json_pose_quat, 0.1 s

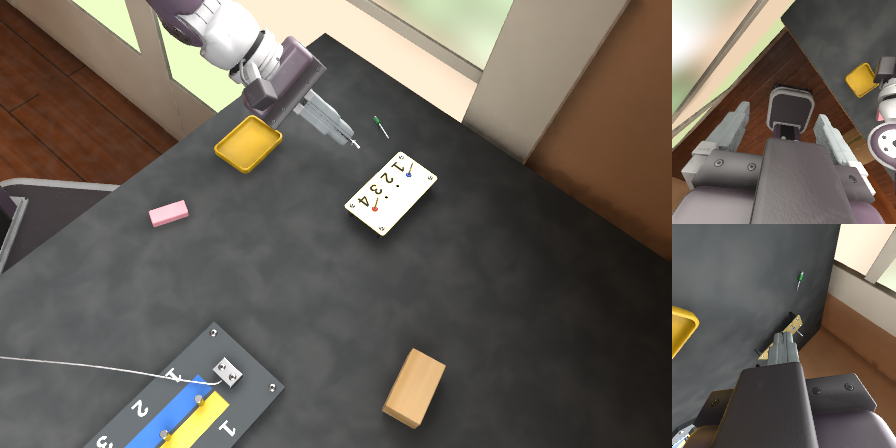R 617 -84 859, 77 -18 -62, 60 54 59, 1. L 456 128 991, 0 0 -100, 0 -100 0, 94. Camera 588 -531 1405, 5 49 -87, 100 4 8
{"right": {"position": [0.617, -0.084, 0.859], "rotation": [0.417, 0.461, 0.772, 0.134], "gripper": 0.001}, "left": {"position": [0.456, 0.128, 0.991], "rotation": [0.000, -1.000, 0.000, 0.001], "gripper": 0.094}}

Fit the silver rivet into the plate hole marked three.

{"right": {"position": [0.623, -0.091, 0.863], "rotation": [0.406, 0.584, 0.680, 0.178], "gripper": 0.000}}
